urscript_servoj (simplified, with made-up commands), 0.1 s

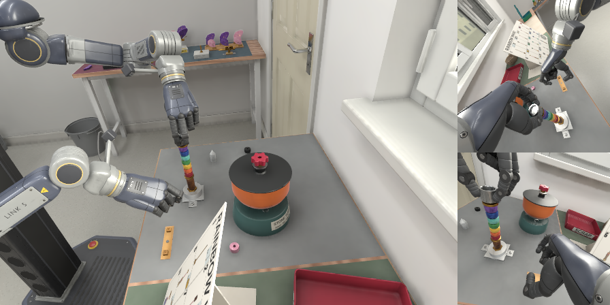R joints 49 34 -77 104 26 -67 46, 504 -78 94, 1 37 -93, 100 -1 1, 29, tips 16 17 107, 16 78 108, 6 44 74, -10 40 66, -22 39 60. L joints 30 73 -70 81 83 -72 -22, 539 44 207, 0 0 -100, -40 92 0, 18, tips 16 -30 124, 24 -63 125, 6 -64 125, -10 -40 59, -21 -40 54. Torso joints 549. Base. Camera 769 -540 585, -15 80 -58, 99 12 -8
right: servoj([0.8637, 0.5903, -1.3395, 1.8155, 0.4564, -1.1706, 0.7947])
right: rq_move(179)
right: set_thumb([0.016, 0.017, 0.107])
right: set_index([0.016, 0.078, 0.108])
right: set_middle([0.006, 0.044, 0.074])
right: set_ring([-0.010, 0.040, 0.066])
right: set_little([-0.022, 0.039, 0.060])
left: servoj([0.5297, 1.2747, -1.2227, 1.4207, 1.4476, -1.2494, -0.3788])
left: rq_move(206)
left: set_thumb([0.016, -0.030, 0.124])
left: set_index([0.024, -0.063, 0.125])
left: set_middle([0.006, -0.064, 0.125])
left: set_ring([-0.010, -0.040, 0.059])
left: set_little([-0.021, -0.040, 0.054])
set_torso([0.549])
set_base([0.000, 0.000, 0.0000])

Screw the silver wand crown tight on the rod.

right: servoj([0.8663, 0.5871, -1.3422, 1.8135, 0.4547, -1.1669, 0.7925])
right: set_thumb([0.015, 0.017, 0.107])
right: set_index([0.017, 0.078, 0.108])
right: set_little([-0.021, 0.039, 0.060])
left: servoj([0.4316, 1.3054, -1.1768, 1.1931, 1.6678, -1.4097, -0.8832])
left: rq_move(246)
left: set_thumb([0.015, -0.044, 0.120])
left: set_index([0.023, -0.057, 0.123])
left: set_middle([0.006, -0.057, 0.122])
left: set_ring([-0.010, -0.041, 0.057])
left: set_little([-0.021, -0.040, 0.052])
set_torso([0.550])
set_base([0.000, 0.000, 0.0002])
